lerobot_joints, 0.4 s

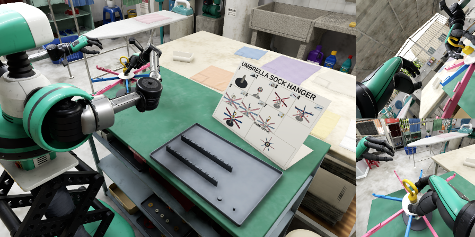R joints 89 11 -76 58 116 -58 4, 560 139 1007, -48 47 -74, 69 72 0, 45, tips 15 17 124, 24 76 125, 6 77 125, -10 40 66, -22 39 59. L joints 152 109 -146 120 154 -4 -94, 543 334 1073, 83 -18 -52, -42 41 -81, 18, tips 15 -30 125, 24 -63 125, 6 -63 125, -10 -40 66, -21 -39 60. Torso joints 236. Base. Camera -176 -811 1578, 61 50 -61, 63 -77 0
{"right_j1.pos": 88.8, "right_j2.pos": 10.6, "right_j3.pos": -75.6, "right_j4.pos": 57.7, "right_j5.pos": 115.7, "right_j6.pos": -57.9, "right_j7.pos": 3.9, "right_grip.pos": 47, "right_thumb_x.pos": 15.1, "right_thumb_y.pos": 16.8, "right_thumb_z.pos": 124.4, "right_index_x.pos": 23.7, "right_index_y.pos": 76.3, "right_index_z.pos": 125.4, "right_middle_x.pos": 6.0, "right_middle_y.pos": 76.7, "right_middle_z.pos": 125.0, "right_ring_x.pos": -9.8, "right_ring_y.pos": 40.4, "right_ring_z.pos": 65.7, "right_little_x.pos": -21.5, "right_little_y.pos": 39.0, "right_little_z.pos": 59.4, "left_j1.pos": 151.7, "left_j2.pos": 108.9, "left_j3.pos": -145.8, "left_j4.pos": 120.3, "left_j5.pos": 153.6, "left_j6.pos": -4.2, "left_j7.pos": -93.6, "left_grip.pos": 19, "left_thumb_x.pos": 15.2, "left_thumb_y.pos": -30.4, "left_thumb_z.pos": 124.5, "left_index_x.pos": 24.0, "left_index_y.pos": -63.2, "left_index_z.pos": 125.2, "left_middle_x.pos": 5.9, "left_middle_y.pos": -63.3, "left_middle_z.pos": 125.5, "left_ring_x.pos": -9.8, "left_ring_y.pos": -40.1, "left_ring_z.pos": 65.8, "left_little_x.pos": -21.1, "left_little_y.pos": -38.8, "left_little_z.pos": 59.5, "t1.pos": 235.6, "forward.pos": 0.0, "left.pos": 0.0, "turn_left.pos": 0.0}

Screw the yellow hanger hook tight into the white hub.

{"right_j1.pos": 89.4, "right_j2.pos": 2.6, "right_j3.pos": -72.3, "right_j4.pos": 42.5, "right_j5.pos": 119.5, "right_j6.pos": -69.0, "right_j7.pos": -9.9, "right_grip.pos": 46, "right_thumb_x.pos": 15.0, "right_thumb_y.pos": 16.9, "right_thumb_z.pos": 124.4, "right_index_x.pos": 23.7, "right_index_y.pos": 76.3, "right_index_z.pos": 125.3, "right_middle_x.pos": 6.0, "right_middle_y.pos": 76.7, "right_middle_z.pos": 124.9, "right_ring_x.pos": -9.8, "right_ring_y.pos": 41.0, "right_ring_z.pos": 65.2, "right_little_x.pos": -21.6, "right_little_y.pos": 39.0, "right_little_z.pos": 59.4, "left_j1.pos": 151.8, "left_j2.pos": 108.9, "left_j3.pos": -145.9, "left_j4.pos": 120.3, "left_j5.pos": 153.6, "left_j6.pos": -4.2, "left_j7.pos": -93.6, "left_grip.pos": 18, "left_thumb_x.pos": 15.3, "left_thumb_y.pos": -30.3, "left_thumb_z.pos": 124.5, "left_index_x.pos": 24.0, "left_index_y.pos": -63.2, "left_index_z.pos": 125.2, "left_middle_x.pos": 5.9, "left_middle_y.pos": -63.3, "left_middle_z.pos": 125.4, "left_ring_x.pos": -9.9, "left_ring_y.pos": -40.0, "left_ring_z.pos": 65.8, "left_little_x.pos": -21.3, "left_little_y.pos": -39.3, "left_little_z.pos": 59.1, "t1.pos": 235.7, "forward.pos": 0.0, "left.pos": 0.1, "turn_left.pos": 0.0}
